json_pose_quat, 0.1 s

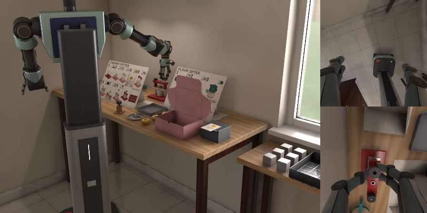R 411 -683 164, -1 1 -100, -51 86 2, 17, tips 0 -17 145, 12 18 146, -12 16 146. L 472 211 159, 0 0 -100, 0 -100 0, 126, tips 0 75 145, 12 -74 147, -12 -74 147. Base. Camera -1878 270 796, 88 -35 -32, -37 -93 -1
{"right": {"position": [0.411, -0.683, 0.164], "rotation": [0.002, 0.262, -0.965, -0.008], "gripper": 0.017, "thumb": [0.000, -0.017, 0.145], "index": [0.012, 0.018, 0.146], "middle": [-0.012, 0.016, 0.146]}, "left": {"position": [0.472, 0.211, 0.159], "rotation": [0.000, -1.000, 0.000, 0.001], "gripper": 0.126, "thumb": [0.000, 0.075, 0.145], "index": [0.012, -0.074, 0.147], "middle": [-0.012, -0.074, 0.147]}, "base": [0.000, 0.000, 0.000]}

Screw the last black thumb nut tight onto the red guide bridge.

{"right": {"position": [0.411, -0.683, 0.160], "rotation": [0.002, 0.262, -0.965, -0.007], "gripper": 0.002, "thumb": [0.000, -0.006, 0.141], "index": [0.012, 0.007, 0.142], "middle": [-0.012, 0.010, 0.144]}}
